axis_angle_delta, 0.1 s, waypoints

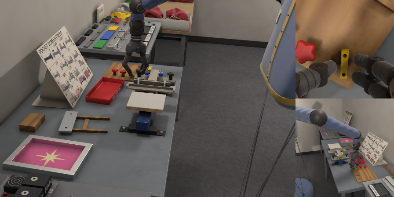R 718 -610 38, 0 0 -100, -93 -37 0, 24, tips 0 -24 177, 15 22 178, -15 22 179. Base. Camera 487 1346 801, 7 -90 -42, -99 -10 5

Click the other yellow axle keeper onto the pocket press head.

position: 0.1 0.0 -0.6; rotation: -0.02 -0.87 -0.49 0.2; gripper: 2.4; thumb: 0.0 0.0 0.0; index: 0.0 0.0 0.0; middle: 0.0 0.0 0.0
base: 0.0 0.1 0.0
